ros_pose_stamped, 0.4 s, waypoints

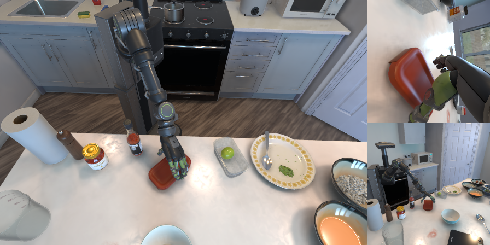R 481 -482 40, -13 -44 -89, 96 -29 0, 83, tips 16 -17 107, 25 116 100, 6 117 105, -11 113 104, -32 110 81. Camera 659 -740 688, -28 56 -78, 88 47 2
pose: {position: {x: 0.4813, y: -0.4815, z: 0.0402}, orientation: {x: 0.782, y: 0.578, z: -0.188, w: 0.139}}
gripper: {position: 0.0835}
thumb: {thumb_x: 0.0160, thumb_y: -0.0171, thumb_z: 0.1071}
index: {index_x: 0.0249, index_y: 0.1156, index_z: 0.1002}
middle: {middle_x: 0.0065, middle_y: 0.1171, middle_z: 0.1046}
ring: {ring_x: -0.0111, ring_y: 0.1130, ring_z: 0.1044}
little: {little_x: -0.0323, little_y: 0.1098, little_z: 0.0811}

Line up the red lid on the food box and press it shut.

pose: {position: {x: 0.4815, y: -0.4828, z: 0.0187}, orientation: {x: 0.780, y: 0.580, z: -0.187, w: 0.139}}
thumb: {thumb_x: 0.0160, thumb_y: -0.0086, thumb_z: 0.1096}
index: {index_x: 0.0249, index_y: 0.1056, index_z: 0.1067}
middle: {middle_x: 0.0065, middle_y: 0.1091, middle_z: 0.1106}
ring: {ring_x: -0.0111, ring_y: 0.1054, ring_z: 0.1079}
little: {little_x: -0.0303, little_y: 0.1024, little_z: 0.0880}
